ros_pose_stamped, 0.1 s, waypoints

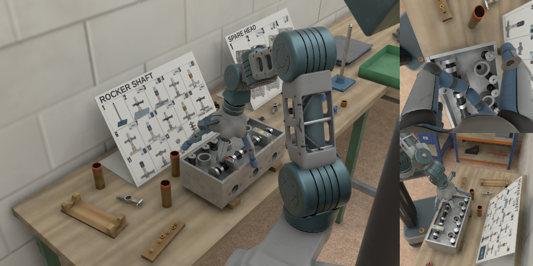R 245 -432 134, 20 1 -98, 6 -100 0, 3, tips 0 -11 128, 101 0 154, 0 11 128, -101 0 154. Base. Camera 72 556 908, 19 -80 -57, -98 -22 -1
pose: {position: {x: 0.2448, y: -0.4324, z: 0.1337}, orientation: {x: -0.994, y: -0.031, z: -0.102, w: 0.002}}
gripper: {position: 0.0029}
thumb: {thumb_x: 0.0000, thumb_y: -0.0107, thumb_z: 0.1284}
index: {index_x: 0.1015, index_y: 0.0000, index_z: 0.1539}
middle: {middle_x: 0.0000, middle_y: 0.0112, middle_z: 0.1282}
ring: {ring_x: -0.1014, ring_y: 0.0000, ring_z: 0.1543}
base: {forward: 0.0000, left: 0.0000, turn_left: 0.000}

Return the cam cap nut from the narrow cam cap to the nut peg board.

pose: {position: {x: 0.2447, y: -0.4325, z: 0.1309}, orientation: {x: -0.994, y: -0.029, z: -0.103, w: 0.001}}
gripper: {position: 0.0000}
thumb: {thumb_x: 0.0000, thumb_y: -0.0078, thumb_z: 0.1262}
index: {index_x: 0.1060, index_y: 0.0000, index_z: 0.1514}
middle: {middle_x: 0.0000, middle_y: 0.0071, middle_z: 0.1242}
ring: {ring_x: -0.1060, ring_y: 0.0000, ring_z: 0.1517}
base: {forward: 0.0002, left: 0.0000, turn_left: -0.001}
